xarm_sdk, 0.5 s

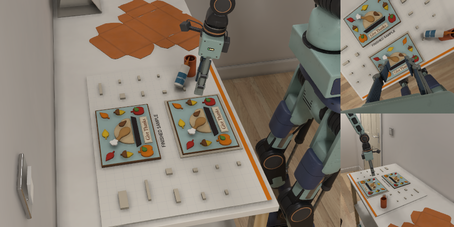R 410 -16 161, 16 -5 -99, -29 -96 0, 52. Base. Camera 711 1060 1018, -14 -74 -66, -98 20 -1
arm.set_servo_cartesian([409.6, -16.2, 161.1, -179.8, -9.8, -16.8])
arm.set_gripper_position(322)
base.move(0.0, 0.0, 0.0)

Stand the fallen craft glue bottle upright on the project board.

arm.set_servo_cartesian([426.1, -73.9, 126.9, -180.2, -22.6, -57.9])
base.move(-0.1, -0.1, 0.0)
